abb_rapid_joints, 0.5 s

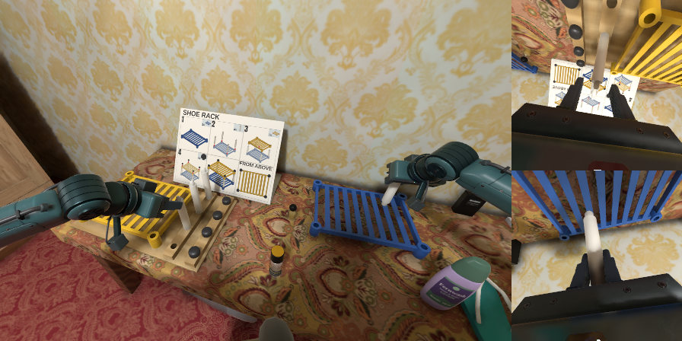R joints 59 57 -59 92 49 -63 42, 613 -362 172, 64 -7 -77, 12 99 1, 22. L joints 39 73 -50 126 49 -53 38, 479 262 171, 66 -22 -72, 32 95 0, 46. Torso joints 121. Base. Camera 116 7 563, 80 6 -60, 8 -100 0
T_ROB_R: MoveAbsJ [59.4,57.3,-59.3,92.3,49.2,-63.1,42.2], vmax, fine, tool0;
T_ROB_R: g_MoveTo 21.7;
T_ROB_L: MoveAbsJ [39.3,72.6,-49.7,126.2,48.6,-53.5,38.1], vmax, fine, tool0;
T_ROB_L: g_MoveTo 46.1;
Set_torso [121.5];
Set_base [0.0,0.0,0.0];

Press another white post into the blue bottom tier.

T_ROB_R: MoveAbsJ [65.4,49.7,-57.8,63.3,51.1,-58.5,31.5], vmax, fine, tool0;
T_ROB_R: g_MoveTo 0.0;
T_ROB_L: MoveAbsJ [39.4,72.6,-49.6,126.2,48.6,-53.5,38.1], vmax, fine, tool0;
Set_base [-0.1,0.0,0.0];
